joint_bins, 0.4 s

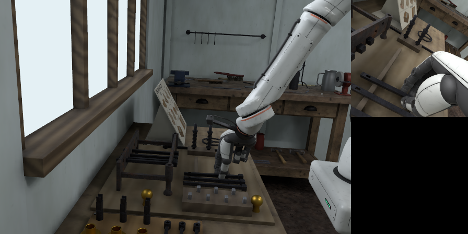R joints -5 11 141 -79 47 137, 461 -95 38, 14 2 -99, 10 -99 0, 4, tips 21 53 177, 34 78 178, 9 79 178, -14 58 85, -30 57 77. Torso joints 511. Base. Camera 476 891 481, 15 -96 -26, -98 -16 5

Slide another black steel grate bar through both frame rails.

128 123 128 133 130 120 0 128 128 128 128 128 128 128 128 128 128 129 126 128 129 126 128 128 128 128
